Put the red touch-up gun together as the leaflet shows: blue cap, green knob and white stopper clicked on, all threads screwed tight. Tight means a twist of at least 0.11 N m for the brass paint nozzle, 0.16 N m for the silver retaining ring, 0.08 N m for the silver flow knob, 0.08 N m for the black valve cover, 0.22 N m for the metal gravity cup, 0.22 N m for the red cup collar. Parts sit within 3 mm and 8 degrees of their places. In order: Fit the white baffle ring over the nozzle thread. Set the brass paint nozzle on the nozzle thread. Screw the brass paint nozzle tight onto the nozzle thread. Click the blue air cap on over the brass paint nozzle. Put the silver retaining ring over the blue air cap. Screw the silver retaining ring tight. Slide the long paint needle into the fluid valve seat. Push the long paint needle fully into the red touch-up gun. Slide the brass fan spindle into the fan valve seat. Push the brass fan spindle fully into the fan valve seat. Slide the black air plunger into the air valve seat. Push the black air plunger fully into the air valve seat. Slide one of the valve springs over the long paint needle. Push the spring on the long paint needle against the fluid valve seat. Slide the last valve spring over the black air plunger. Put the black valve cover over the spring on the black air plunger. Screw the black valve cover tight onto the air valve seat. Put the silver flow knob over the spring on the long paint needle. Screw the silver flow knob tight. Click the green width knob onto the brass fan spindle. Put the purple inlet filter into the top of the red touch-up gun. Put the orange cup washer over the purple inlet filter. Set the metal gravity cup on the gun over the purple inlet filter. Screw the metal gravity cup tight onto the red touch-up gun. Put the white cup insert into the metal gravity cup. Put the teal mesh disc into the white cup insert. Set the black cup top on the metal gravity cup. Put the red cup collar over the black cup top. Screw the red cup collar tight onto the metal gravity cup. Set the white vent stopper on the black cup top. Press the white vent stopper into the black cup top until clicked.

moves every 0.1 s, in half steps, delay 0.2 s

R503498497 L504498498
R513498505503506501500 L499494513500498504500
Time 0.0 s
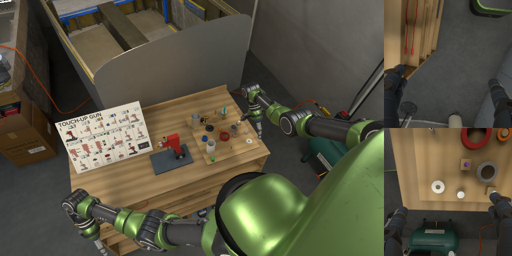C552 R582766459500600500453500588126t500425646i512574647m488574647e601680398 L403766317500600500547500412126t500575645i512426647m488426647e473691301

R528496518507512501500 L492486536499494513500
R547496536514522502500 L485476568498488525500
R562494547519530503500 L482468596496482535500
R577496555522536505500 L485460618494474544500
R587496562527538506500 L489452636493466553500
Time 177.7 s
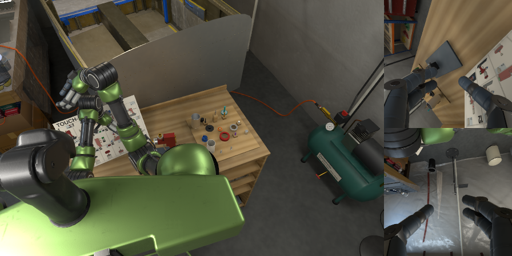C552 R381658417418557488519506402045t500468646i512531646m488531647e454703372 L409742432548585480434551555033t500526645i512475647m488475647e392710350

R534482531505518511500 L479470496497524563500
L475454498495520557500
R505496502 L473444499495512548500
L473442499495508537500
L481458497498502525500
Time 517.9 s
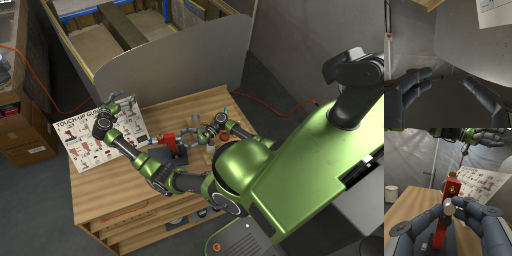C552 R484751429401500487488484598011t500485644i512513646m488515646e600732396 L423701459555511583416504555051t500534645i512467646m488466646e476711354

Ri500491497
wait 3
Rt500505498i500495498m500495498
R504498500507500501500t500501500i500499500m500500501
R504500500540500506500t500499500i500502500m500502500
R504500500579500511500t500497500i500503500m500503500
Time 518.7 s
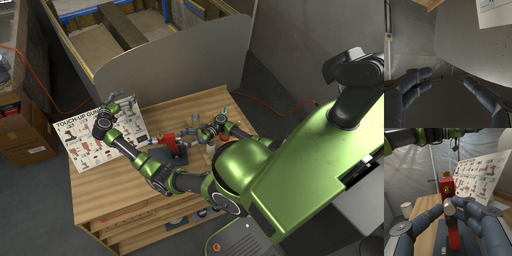C552 R484751430401500487487504599011t500485644i512514646m488515646e599732397 L423701459555511583416504555051t500534645i512467646m488466646e476711354

R504500500609500515500t500497500i500503500
R504500500614500515500m500502500
R502498499584500511500t500499500
R502498499546500506500t500499500i500502500m500501500
Rt500499500m500501500
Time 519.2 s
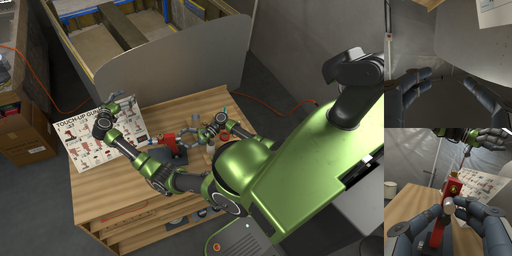C552 R485751430401500487489446584018t500482645i512517647m488518647e602733393 L423701459555511583417504555051t500534645i512467646m488466646e476711354

Rt500498501m500501500
Rm500501500
Rt500499500
Rt500503500i500497500m500497500
R504498498498500501500t500505500i500495500m500495500
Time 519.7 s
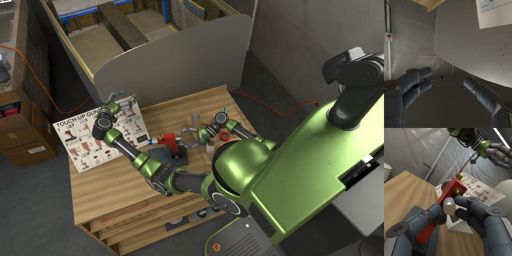C552 R484751430401500487490436576022t500480646i512519647m488519647e603733393 L423701459555511583416504555051t500534645i512467646m488466646e476711354

Ri500495500m500495500
R504498498496500500500t500505500i500495500m500495500
R504498498494500501500t500503499i500498499m500497499
R504498498467500495500t500506497i500495498m500495498
R502498499431500492500t500509496i500493497m500492497
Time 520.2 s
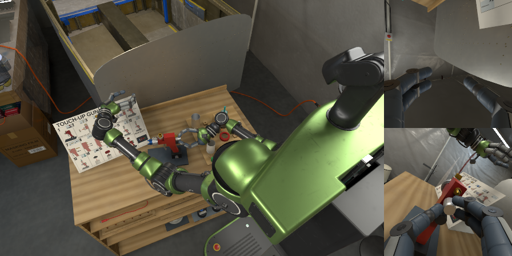C552 R484751430401500487490438577013t500484646i512515647m488515647e603733393 L423701459555511583416504555051t500534645i512467646m488466646e476711354

R502498499398500487500
R504496498384500486500t500509496i500492497m500491497
R504496498409498488500
R504498500447498493500t500511496i500491497m500491497
Rt500510497i500492497
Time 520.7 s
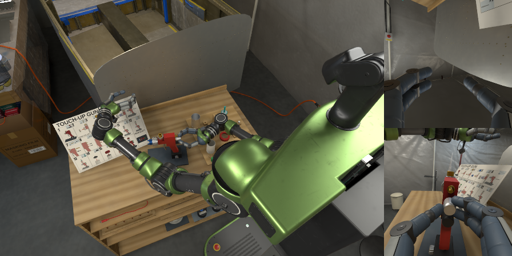C552 R484751429401500487487495599011t500486645i512514646m488514647e600732396 L423701459555511583416504555051t500534645i512467646m488466646e476711354

Rt500508497i500493497m500493497
Rt500510496i500492497m500492497
Rt500511495i500491496m500491496
Rt500507497i500495498m500494498
R504498498503500501500t500501500i500499500m500499500
R504498498517500503500t500499500i500501500m500501500
R504500498553502507500t500497500i500503500m500503500
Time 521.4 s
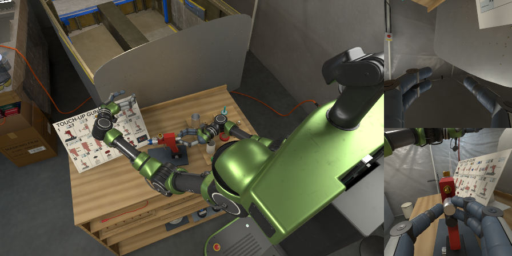C552 R484751430401500486486504599011t500485645i512514646m488514647e599732397 L423701459555511583416504555051t500534645i512467646m488466646e476711354

R504500498588502511500t500496500i500504500m500504500
R504500500614502515500
R504500500608500515500
R503498501572498509500m500502500
R502498499535500504500t500499500i500501500
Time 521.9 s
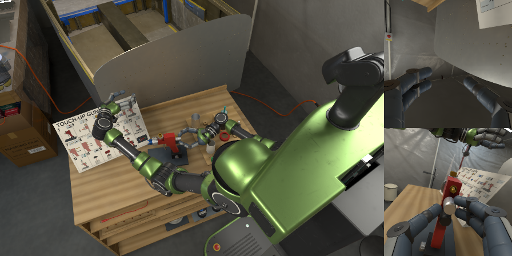C552 R484751430401499487489449585020t500481645i512518647m488518647e602733394 L423701459555511583417504555051t500534645i512467646m488466646e476711354

hold
Rt500499500
R504498498500500500500
R504498498t500502500i500498500m500497500
Rt500504500i500495500m500494500
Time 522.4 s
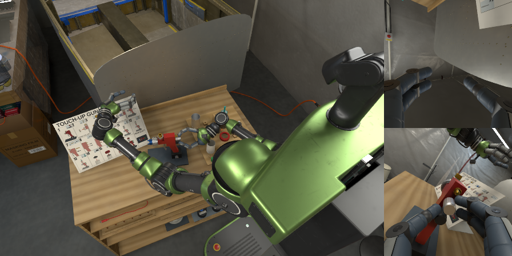C552 R484751430401500487490436576022t500480645i512519647m488520647e603734393 L423701459555511583416504555051t500534645i512467646m488466646e476711354

R503498501497500499500t500504500
Rt500504500i500495500
R502498499493500499500t500502499i500498499m500497499
R504498498468500497500t500506497i500496498m500495497
R503498497431500492500t500510495i500493496m500492496
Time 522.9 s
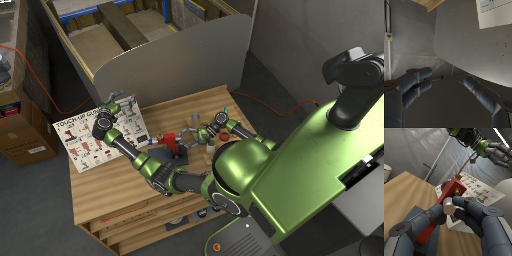C552 R484751430401500487490437577014t500484645i512515647m488515647e602733393 L423701459555511583416504555051t500534645i512467646m488466646e476711354

R504498498398500487500t500510496
R504496498384498486500t500510496i500492497m500491497
R506496499409498488500t500510496
R506498499447498493500
R505498498479500498500
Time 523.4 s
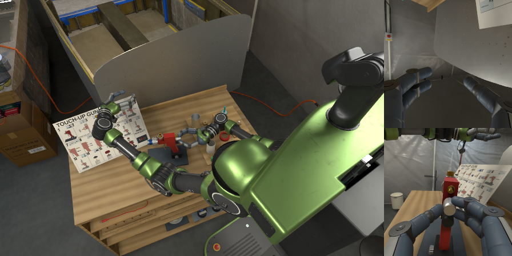C552 R484751430401500487487495599011t500486644i512514645m488514646e599732396 L423701459555511583416504555051t500534645i512467646m488466646e476711354

hold
hold
hold
R504498500503500501500t500506498i500495498m500494498
R504500500510500502500t500501500i500499500m500499500
R504500500542500505500t500499500i500501500m500501500
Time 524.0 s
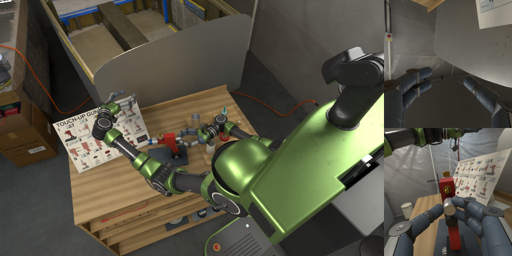C552 R484751429401500487487505599011t500486644i512514646m488514646e599732397 L423701459555511583416504555051t500534645i512467646m488466646e476711354

R504500500579500511500t500498500i500503500m500503500
R504500500609500515500t500498500
R504500500617500516500
R502498499586500512500
R502498499i500501500m500502500
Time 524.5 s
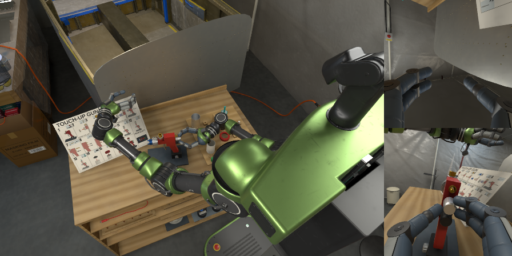C552 R484751430401499487489453588017t500483644i512517646m488517646e601733394 L423701459555511583417504555051t500534645i512467646m488466646e476711354

Rt500499500
Rt500498500i500502500
Rt500498501i500502501m500501500
Rt500498501
R504498498t500503501i500496501m500496500
Ri500495500
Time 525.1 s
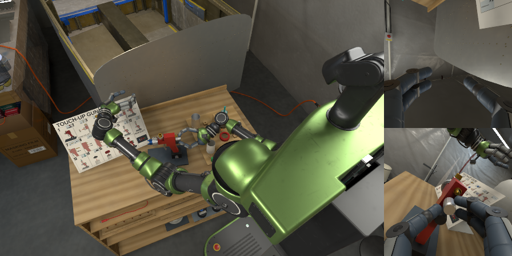C552 R484751430401499487490436576021t500480645i512519647m488519646e602733393 L423701459555511583416504555051t500534645i512467646m488466646e476711354

R504498498497500499500t500505500i500494500m500495500
Rt500502499i500498499m500499500
R502498499477500497500t500506497i500495498m500496498
R504498498440500494500t500511495i500491496m500492496
R504496498405500488500t500513495i500490496m500490496
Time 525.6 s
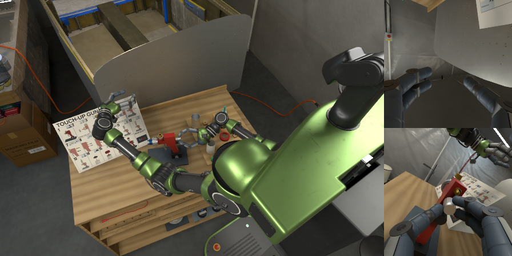C552 R484751430401500487489439578014t500484645i512515647m488516646e602733393 L423701459555511583416504555051t500534645i512467646m488466646e476711354

R504496498385500483500
R504496500399500486500
R504498500435500492500
hold
hold
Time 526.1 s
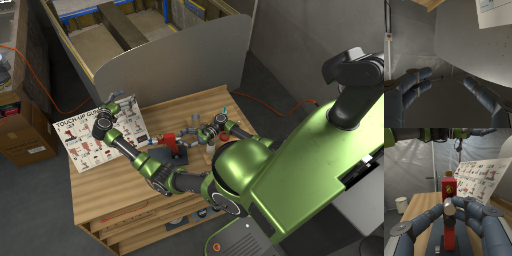C552 R484751429401500487487501599011t500486644i512514646m488515646e599732396 L423701459555511583416504555051t500534645i512467646m488466646e476711354

hold
hold
R504498500503500501500t500505498i500495499m500495499
R504498500510500502500t500501500i500499500m500500501
R504500500542500505500t500499500i500502500m500502500
R504500500579500511500t500497500i500503500m500503500
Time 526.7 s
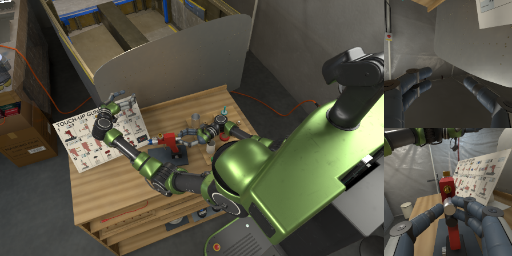C552 R484751429401500487487503599012t500485645i512514646m488515646e599732397 L423701459555511583416504555051t500534645i512467646m488466646e476711354

R504500498608500515500m500503499
R504500498614500515500m500502500
R502498499584500511500m500500499
R502498499546500506500t500499500i500501500m500501500
Rt500498501i500502500
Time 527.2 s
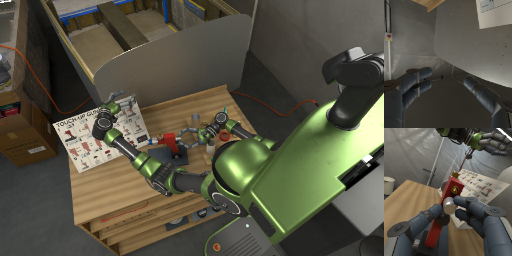C552 R484751430401500487490442581018t500482645i512517646m488518646e602733393 L423701459555511583417504555051t500534645i512467646m488466646e476711354

Rm500502501
Rm500501501
Rt500499500
Rt500503500i500498500m500498500
Rt500505500i500495500m500495500
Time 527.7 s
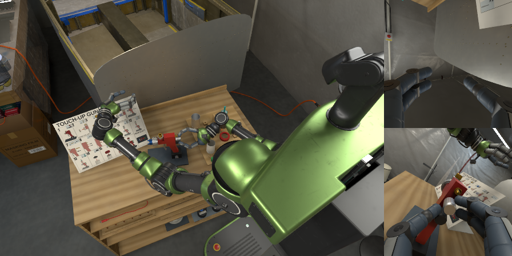C552 R484751430401500487490436576021t500480646i512519647m488519646e603734393 L423701459555511583416504555051t500534645i512467646m488466646e476711354

R504498500498500501500
R504498500497500499500t500503500i500496500m500495500
R504498500493500499500t500504498i500498499m500497499
R502498499467500495500t500509496i500495498m500495498
R504498498431500492500t500512495i500492497m500492497
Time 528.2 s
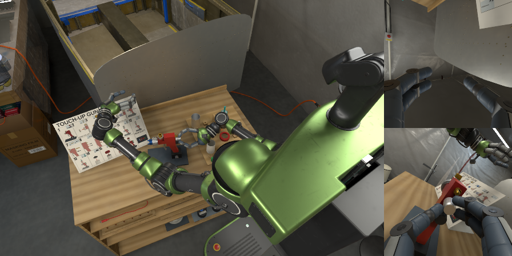C552 R484751430401500487490437577014t500484646i512515647m488515647e603733393 L423701459555511583416504555051t500534645i512467646m488466646e476711354

R504496498398500487500t500511495i500492497m500492497
R504496498384500486500t500512495i500491496m500491496
R504496500409498488500t500512495m500490496
R504498500447498495500
R504498500i500491497m500491497
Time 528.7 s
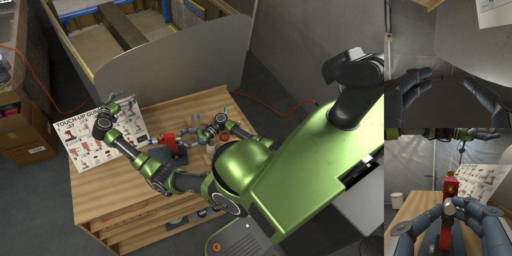C552 R484751429401500487487495599010t500486644i512514646m488514646e600732396 L423701459555511583416504555051t500534645i512467646m488466646e476711354

hold
hold
Rt500510496i500492497m500492497
R504498500509500500500t500504499i500497499m500497499
R504500500542502505500t500499500i500501500m500501500
R504500500579502511500t500498500i500502500m500502500
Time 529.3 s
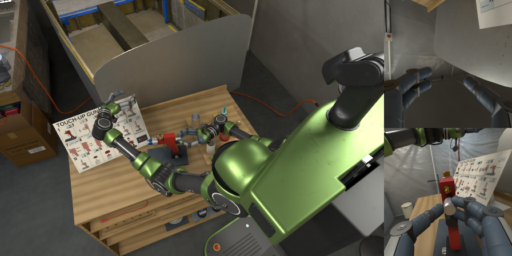C552 R484751429401499486486503599011t500486645i512514646m488514646e599732397 L423701459555511583416504555051t500534645i512467646m488466646e476711354

R504500500608500515500t500497500i500503500m500503500
R504500500614500515500m500503500
R502498499586500510500i500502500
R502498499546500506500i500501500
R502498499t500499500
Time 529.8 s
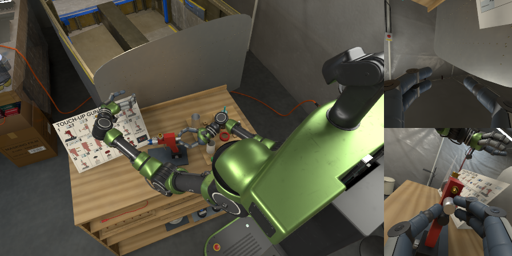C552 R485751430401499487490442581018t500482645i512517646m488518646e602733393 L423701459555511583417504555051t500534645i512467646m488466646e476711354

Rt500498500i500501500m500501500
hold
hold
Rt500504500i500496500m500496500
R504498498498500501500
R504498498497500499500
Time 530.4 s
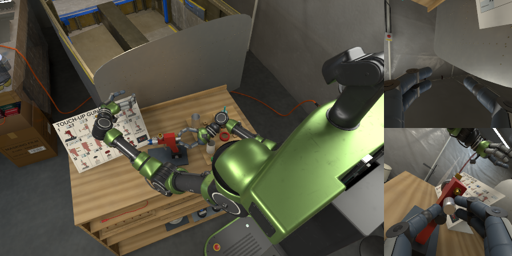C552 R484751430401500487490436576020t500481645i512518646m488518646e602733393 L423701459555511583416504555051t500534645i512467646m488466646e476711354

R504498498490500498500t500501500i500501500m500501500
R504498498460500494500t500505498i500497499m500497499
R504498498423500490500t500510496i500493497m500493497
R502496499393500486500t500512494i500490496m500490496
R502496499386500485500
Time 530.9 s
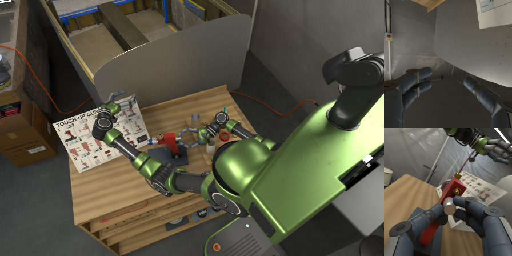C552 R484751430401500487488452587013t500485645i512515646m488516646e602733394 L423701459555511583416504555051t500534645i512467646m488466646e476711354

R504496500416500489500t500511496i500491497m500491497
R504498500455500496500
R504498500
hold
R504498500500500500500
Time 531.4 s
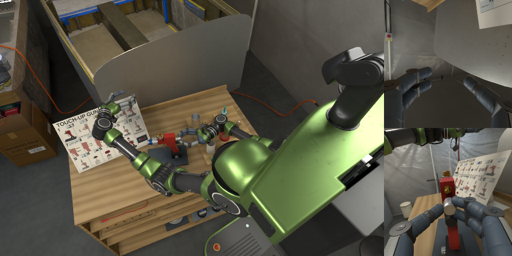C552 R484751429401500487487504599011t500486644i512514645m488514645e599732397 L423701459555511583416504555051t500534645i512467646m488466646e476711354

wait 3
Rt500506498i500496499m500496499
R504498500510500502500t500501500i500500501m500500501
R504500500542500505500t500499500i500501500m500501500
R502500499579500511500t500497500i500503500m500503500
R502500499608500515500i500502499
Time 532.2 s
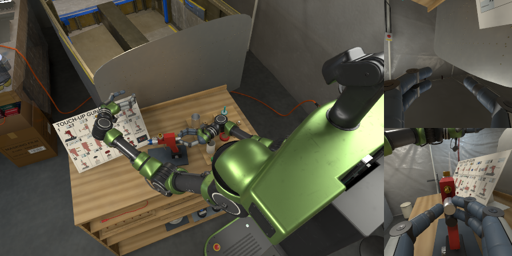C552 R485751430401500487487498599013t500485645i512515646m488515646e600732396 L423701459555511583416504555051t500534645i512467646m488466646e476711354

R502500499614500515500
R504498500584500511500
R504498498546500506500t500499500i500501500
hold
Rt500498500i500502500m500501500
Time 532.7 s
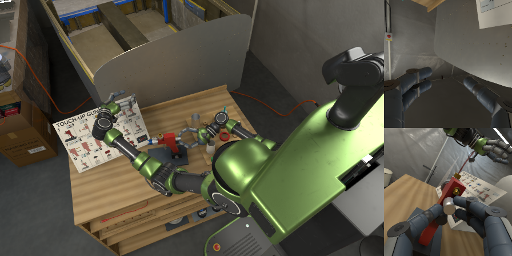C552 R485751430401499487490437577018t500482645i512517646m488518646e603733393 L423701459555511583417504555051t500534645i512467646m488466646e476711354

Rt500498501i500502501
hold
Rt500504501i500497501m500496501
R504498498498500501500t500505500
R502498499497500499500t500505500i500495500m500496500
R502498499496500500500t500502499i500498499m500498499
R502498499477500497500t500505498i500496499m500495498
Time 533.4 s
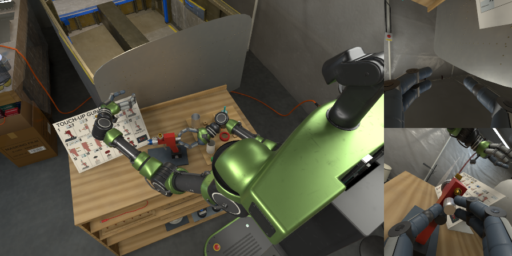C552 R484751430401499487490436576015t500484646i512516647m488516647e603734393 L423701459555511583416504555051t500534645i512467646m488466646e476711354

R504498498442500493500t500506497i500497498
R504496498407500487500t500507497i500496498m500494498
R504496500386500485500t500508497i500495498m500493497
R504496500398498487500
R504496500435498492500t500508497i500494498m500493497
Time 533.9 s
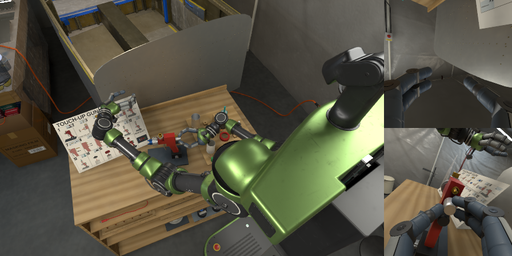C552 R484751429401500487488467594012t500486645i512514646m488515646e600732395 L423701459555511583416504555051t500534645i512467646m488466646e476711354

R504498500t500510496i500493498m500492497
Rt500511496
Ri500493498m500491497
Rt500512495i500492497m500490497
Rt500509497i500494498m500493498
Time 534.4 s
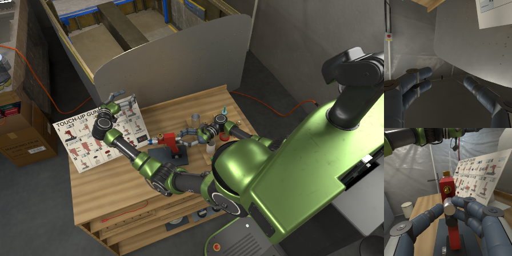C552 R484751429401500486486504599011t500486645i512514646m488515646e599732397 L423701459555511583416504555051t500534645i512467646m488466646e476711354

Rt500503499i500498499m500498499
R504498500508502503500t500499500i500501500m500501500
R504500500542502505500t500498500i500502500m500502500
R504500498579500511500t500497500i500503500m500503500
R504500498609500515500i500503500
R504500498614500515500i500502500
R503500501585500513500t500498500
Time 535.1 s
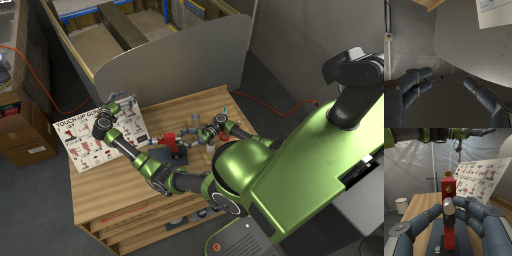C552 R484751430401500487487477597017t500483645i512516646m488517646e601732395 L423701459555511583417504555051t500534645i512467646m488466646e476711354

R502498499546500506500i500501500m500501500
Rt500498500i500501500m500501500
R502498499
Rm500501500
hold
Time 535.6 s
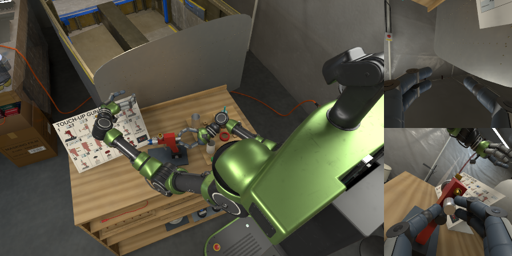C552 R484751430401500487490436576021t500480645i512518646m488519646e603733393 L423701459555511583416504555051t500534645i512467646m488466646e476711354

Rt500501500m500499500
R504498498498500501500t500504500i500496500m500495500
hold
R504498498496500500500t500504500m500495500
R504498500496500500500t500499500i500501500m500499500
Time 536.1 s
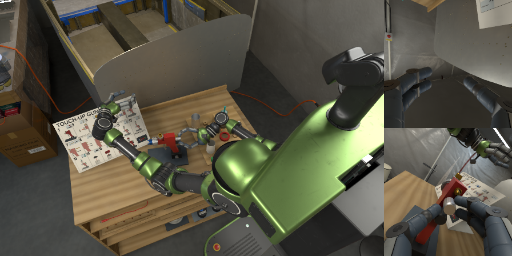C552 R484751430401500487490436576018t500482645i512517646m488517647e603733393 L423701459555511583416504555051t500534645i512467646m488466646e476711354

R504498498470500496500t500503499i500498500m500497499
R504498498435500492500t500506497i500496498m500495497
R502496499400500488500t500505498i500497499m500496498
R502496499384498486500t500505498i500497499m500495498
R504496498405498488500t500505498i500496499m500494498
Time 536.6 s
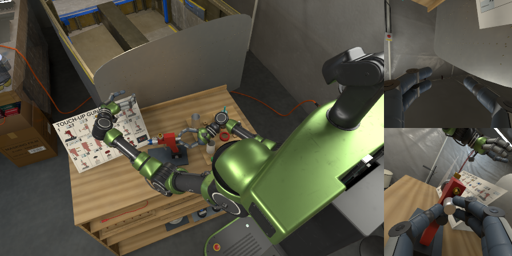C552 R484751430401500487489455588013t500485644i512515646m488515646e601733395 L423701459555511583416504555051t500534645i512467646m488466646e476711354

Rt500506498
R504498500479500496500m500494498
Rt500507498i500495499m500493498
Ri500495498
R504498498
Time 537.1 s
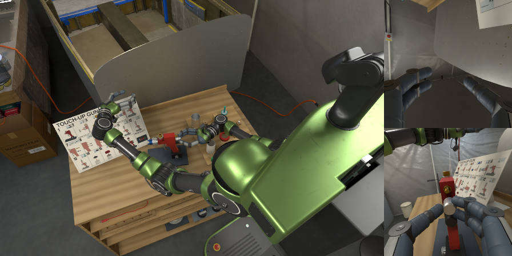C552 R484751430401500487487504599012t500485644i512514646m488514646e599732397 L423701459555511583416504555051t500534645i512467646m488466646e476711354

Rt500505499i500497499m500496499
R504498498501500502500t500501500i500499500m500499500
R504498498514500502500t500499500i500501500m500501500
R504500498549500507500t500497500i500503500m500502500
R502500499586500512500m500502500
R502500499612500516500
R503500501609500515500
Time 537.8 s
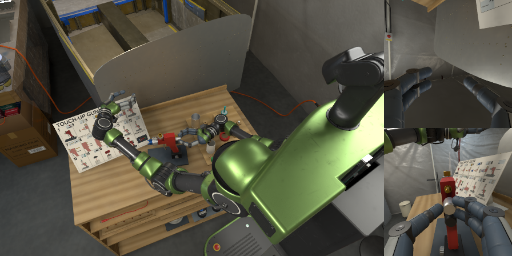C552 R484751430401500487487489599016t500483645i512516646m488516646e600732396 L423701459555511583417504555051t500534645i512467646m488466646e476711354

R504498500577500510500t500499500i500501500m500502500
Rt500498500i500502500
R502498499512500501500m500502500
hold
Ri500501501
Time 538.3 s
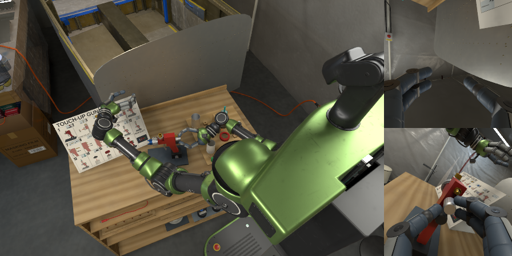C552 R485751430401500487490436576020t500481645i512518646m488518647e603734393 L423701459555511583417504555051t500534645i512467646m488466646e476711354

hold
Rt500503501i500497501m500496500
Rt500504501i500495500m500495500
R504498498498500501500i500494500m500495500
Rt500502499i500497499m500498499
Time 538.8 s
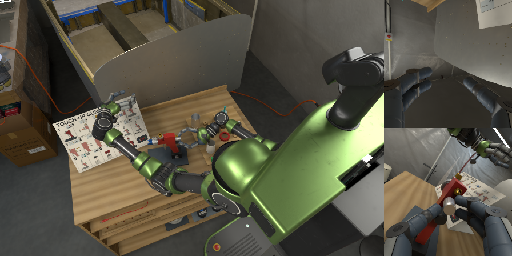C552 R484751430401500487490436576018t500482646i512517647m488517647e602733393 L423701459555511583416504555051t500534645i512467646m488466646e476711354

R504498498491500500500t500505497i500496498m500496498
R504498498458500495500t500509496i500493497m500493497
R504498498423500489500
R504496498393500486500m500493498
R504496500388500484500
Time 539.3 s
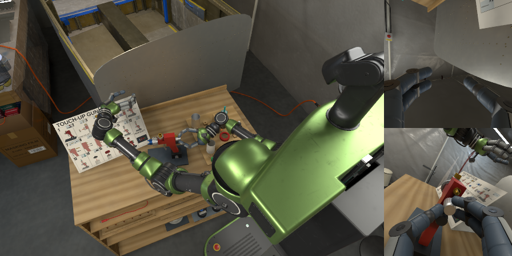C552 R484751430401500487489452587012t500485644i512514646m488515646e601733394 L423701459555511583416504555051t500534645i512467646m488466646e476711354

R504496500416498489500t500508497i500493497m500492497
R504498500454498494500t500507498i500494498m500493498
Rt500508497i500493497m500492497
Rt500507498i500494498m500494498
hold
